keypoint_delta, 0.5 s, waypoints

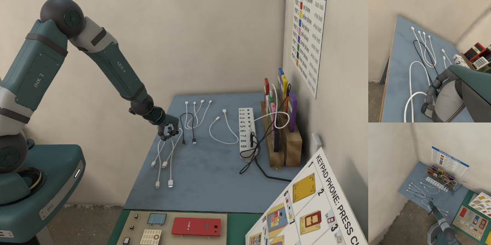R -119 583 989, -6 100 7, 74 0 67, 0, tips 18 39 105, 20 51 107, 7 45 63. Base. Camera 606, -5 46 89, 99 11 0

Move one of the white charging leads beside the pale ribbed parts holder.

R504428464496501498504501502t500505498i501495498m500500500 B500500500
